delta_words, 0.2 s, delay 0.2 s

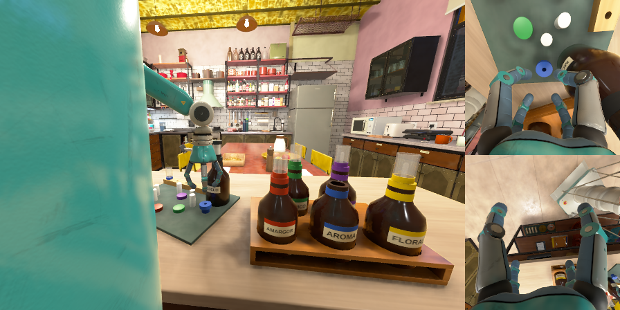R 350 -9 -229, 0 100 0, -51 0 86, 126, tips 0 -73 123, 72 0 123, 0 72 123, -72 0 123. L -90 189 461, 0 100 -1, -22 1 98, 49, tips 0 32 123, 31 0 123, 0 -31 123, -31 0 123. Base. Head 59 12. Camera 295, 0 20 98, 100 0 0

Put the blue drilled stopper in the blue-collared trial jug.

R right 0t500500500i500500500m500500500r500500500 L left 1 down 34 near 1 ccw 6 close 1i500500500m500500500r500500500 B500500500
